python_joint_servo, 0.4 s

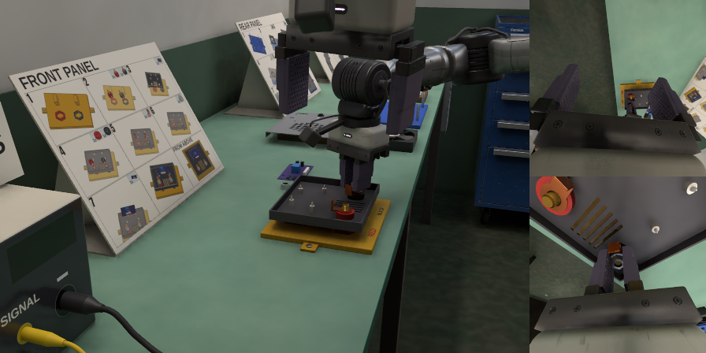R joints 68 59 -75 108 -101 90 3, 488 -321 63, 0 0 -100, 70 -71 0, 16. L joints 105 29 -87 90 104 -97 123, 547 114 294, 1 -5 -100, 87 -49 4, 94. Torso joints 238. Camera 585 619 410, 6 -94 -34, -100 -7 0
right.servo_j([1.194, 1.032, -1.310, 1.884, -1.767, 1.564, 0.051])
right.gripper.move(0.016)
left.servo_j([1.825, 0.515, -1.517, 1.578, 1.808, -1.695, 2.148])
left.gripper.move(0.094)
torso.move(0.238)

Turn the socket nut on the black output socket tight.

right.servo_j([1.144, 1.029, -1.244, 1.878, -1.794, 1.590, 0.973])
right.gripper.move(0.009)
left.servo_j([1.825, 0.513, -1.517, 1.576, 1.808, -1.695, 2.147])
